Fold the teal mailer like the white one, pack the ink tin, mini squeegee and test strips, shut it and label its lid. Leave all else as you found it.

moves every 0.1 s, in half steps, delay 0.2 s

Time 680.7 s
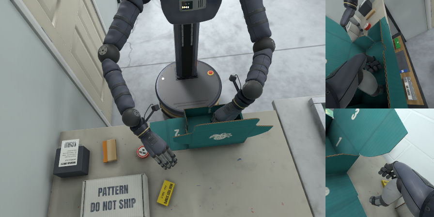C561 R484726317529590469561457434069t515505624i521589625m504588625r488589622l473589609e424683418 L544735357503600493592500539049t515485624i521423625m504420626r487420622l472418609e598705436

Re516534509
Re519534508 Li501489501
Re522532507
Re526532508 Li501489501
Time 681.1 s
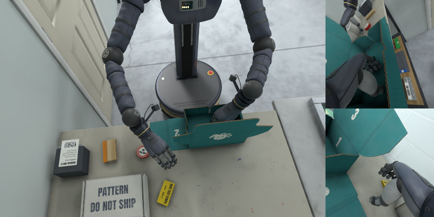C561 R484726317529590469561457434069t515505624i521589625m504588625r488589622l473589609e427691420 L544735357503600493592500539050t515486624i521423625m504420626r487420622l472418609e598705436

Re529532508 Li501488501
Re532532507 Li501488500
Re535530505
Re531524504 Li501488500
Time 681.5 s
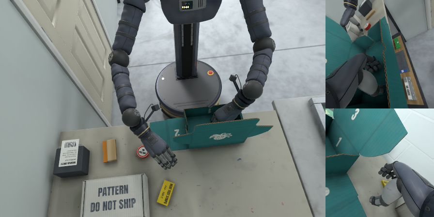C561 R484726317529590469561457434069t515505624i521589625m504588625r488589622l473589609e433697422 L544735357503600493592500539050t515486624i521422625m504420626r487420622l472418609e598705436

Li501488501
Li501488501
hold
hold
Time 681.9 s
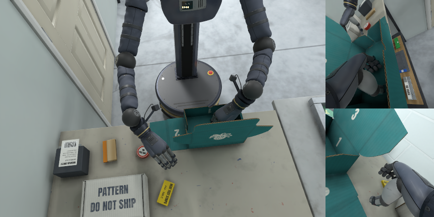C561 R484726317529590469561457434069t515505624i521589625m504588625r488589622l473589609e437701422 L544735357503600493592500539050t515486624i521421625m504420626r487420622l472418609e598705436

R499522497 Li501487501
R499538497 L502528501
R500540500 L500520500
R499526502 L500514500
R496516509500502500500 L499512504505502493500
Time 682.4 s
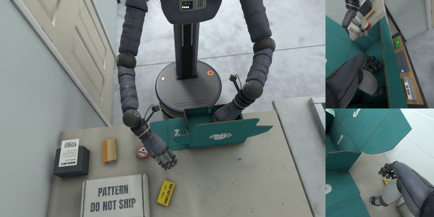C561 R484731317529591469561457434069t515505624i521589625m504589625r488589622l473589609e438702423 L544735357503600493592500539051t515486624i521421625m504420626r487420622l472418609e598705436

R495514521500506500500 L500514507503504495500
R494512530500506500500 L499514509502508497500i501491500
R493510532502506501500t501494500 L500514510502508497500i501494500
R494510530503508499500t502492500 L500514510503508495500i501496500
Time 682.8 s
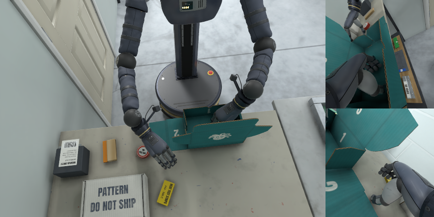C561 R483732320528590468560457432063t514510624i521589625m504589625r488589622l473589609e435706427 L545735358504600494593499537053t515486624i520415626m504420626r487420622l472418609e599705436

R494510530501508498500 L503514509503508495500i501498500
R493510532501506498500t504491501 L503514509503508495500i502500500
R496510531503506499500t505490500 L503514509502506497500i502502500
R498510521t506489500 L503514507i502504500
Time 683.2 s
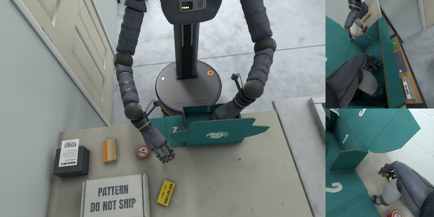C561 R482732326527590466556457429063t511510624i521589625m504589625r488589622l473589609e430709433 L545735360504600493595499532055t515486624i520413626m504420626r487420622l472418609e599705436

R500510507t507489500 Li501505500
R502500494t507489500 L503524502502502494500i501506500
R500486493500500500500 L504534501i501507500
R499474516498496499500t505491499 L508536503i500508500
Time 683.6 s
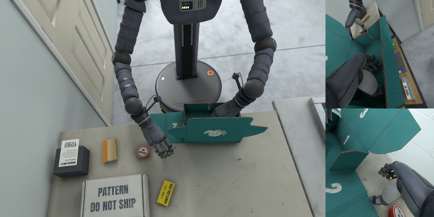C561 R481732329526591466555458428066t514507625i521589625m504589625r488589622l473589609e429710435 L544735361503600493595499530054t515486624i521414625m504420626r487420622l472418609e600705437

R496472545498490496500t503495499 L509536504
R491484569496482495500t497504500 Lt500496500i500504501m500501500
R490496585496476492500t496507500 Lt501490499i500506500m500503499
R490502593496474492500 Lt502485498i500509500m500504499
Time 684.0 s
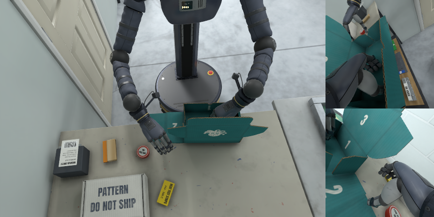C561 R480726336529590466558455431076t519497624i521589625m504589625r488589622l473589609e423711440 L544735361502600492596500529053t514487624i521416625m504420626r487420622l472418609e600705437

R491502595496474492500t498504500
R491502595496474492500 Lt501491499m500501500
R491502595496474492500 Lt500501500m500499500
R491502595495474494500 Lt500506501i500507500m500498500
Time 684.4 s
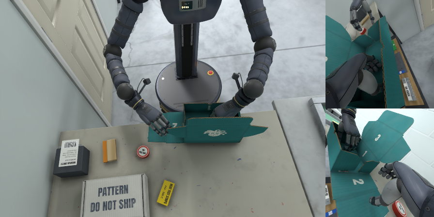C561 R478725356539586468566450445069t515504624i521589625m504589625r488589622l473589609e412712456 L544735361502600492596501529038t516474623i520417625m504424625r487420622l472418609e600705437

R491502588495476494500 Lt500507501
R496502553496484495500 Lt500508502i501506501
R500502517 Lt500508502i501505501m500499501
L513534502506500492500t500508501
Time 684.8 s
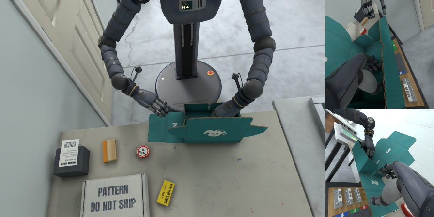C561 R476725376548583472572444459068t515505624i521589625m504589625r488589622l473589609e405712469 L543735361502600492596501529040t515475623i520418624m504422625r487420622l472418609e599705437

R502504494503500499500 Li501504501
R499508494503498499500 Lt499508501
R485536497499488494500 L509534501
R472564498497478491500 L506534502t500505501
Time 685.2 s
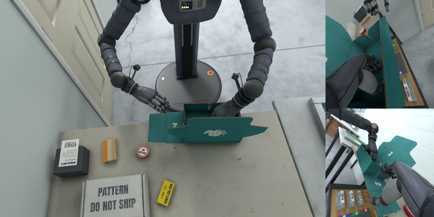C561 R476725377549582473572443460068t515505624i521589625m504589625r488589622l473589609e406712469 L544735361502600492596500529045t515479623i520417625m504421626r487420622l472418609e599705437

R480574491497474491500 L506536502m500499500
R493562478497478493500 L506536502
R503538461499486497500
R504514447500492500500
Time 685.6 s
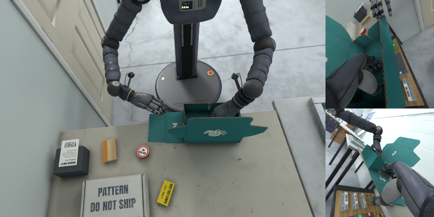C561 R473737377558579479574438473068t515505624i521589625m504589625r488589622l473589609e412717465 L543735360502600492596500530046t515481624i520419625m504421626r487420622l472418609e599705437

R503492449501496503500
R503478461501498503500 Lt500503500
R506462477
R510448490
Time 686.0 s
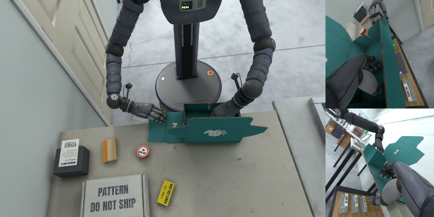C561 R473739369560578482575438477068t515505624i521589625m504589625r488589622l473589609e416716457 L543735360502600492596500529047t515482624i520419625m504421626r487420622l472418609e599705437

R515438493
R521434495
R528428495
R535424495501498498500
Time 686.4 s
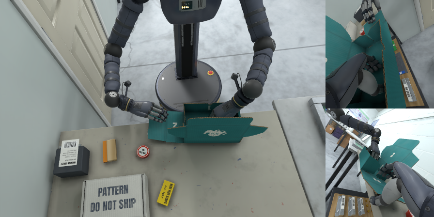C561 R475727366559579482575438477069t515505624i521589625m504589625r488589622l473589609e414713453 L543735360502600492596500529047t515482624i520420625m504421626r487420622l472418609e599705437

R547426496501496498500
R558432493
R569440494500498500500
R577448494t501502500
